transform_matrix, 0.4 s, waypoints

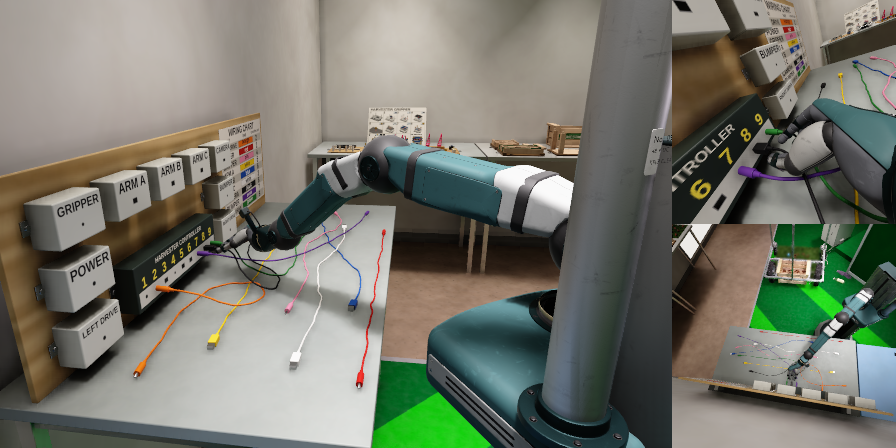R 852 324 71, 45 77 -45, 86 -50 -1, 11, tips 15 29 124, 15 65 125, 7 43 74. Base. Camera -287 502 491, 87 -38 -31, -40 -91 -1
matrix: 0.232 0.865 0.446 0.852 0.386 -0.503 0.773 0.324 0.893 -0.007 -0.451 0.071; gripper: 0.011; thumb: 0.015 0.029 0.124; index: 0.015 0.065 0.125; middle: 0.007 0.043 0.074
base: 0.000 0.000 0.000

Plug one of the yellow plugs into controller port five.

matrix: 0.254 0.852 0.458 0.814 0.403 -0.524 0.750 0.285 0.879 -0.006 -0.477 0.115; gripper: 0.018; thumb: 0.015 0.024 0.124; index: 0.015 0.070 0.125
base: 0.000 0.000 0.001
